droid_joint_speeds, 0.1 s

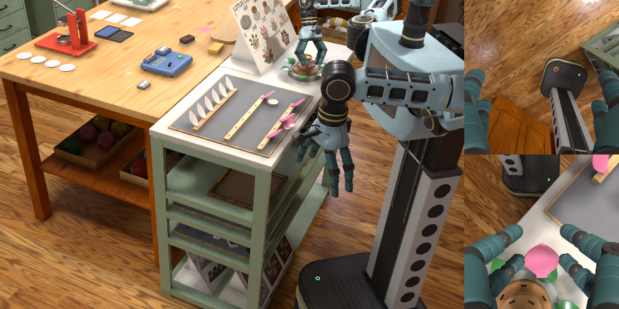R joints 84 140 -98 100 -67 95 136, 88 -549 980, -1 45 -89, 100 4 1, 37, tips 19 -27 131, 19 27 131, -19 27 131, -19 -27 131. L joints -15 127 26 99 -53 91 -53, 430 349 1190, 0 0 -100, 24 -97 0, 112, tips 19 66 131, 19 -66 131, -19 -66 131, -19 66 131. Torso joints 738. Base. Camera 876 1212 1918, -22 -78 -59, -97 25 3

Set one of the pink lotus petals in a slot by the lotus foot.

[0.04, -0.04, -0.25, -0.24, -0.03, -0.14, -0.21, 0.67, 0.000, 0.000, 0.000, 0.000, 0.000, 0.000, 0.000, 0.000, 0.000, 0.000, 0.000, 0.000, 0.00, 0.00, 0.00, 0.00, 0.00, 0.00, 0.00, 0.00, 0.000, 0.000, 0.000, 0.000, 0.000, 0.000, 0.000, 0.000, 0.000, 0.000, 0.000, 0.000, 0.000, 0.000, 0.000, 0.00]
